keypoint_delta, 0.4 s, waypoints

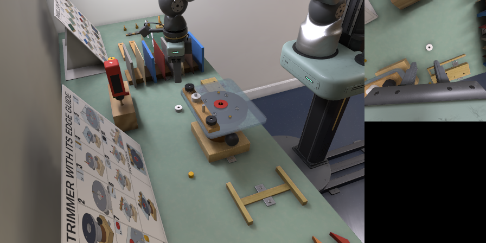R -35 485 777, 0 100 0, 0 0 100, 38. Base. Camera 641, -3 66 75, 100 5 0

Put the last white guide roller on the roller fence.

R495608517517499501479499495 B500500500
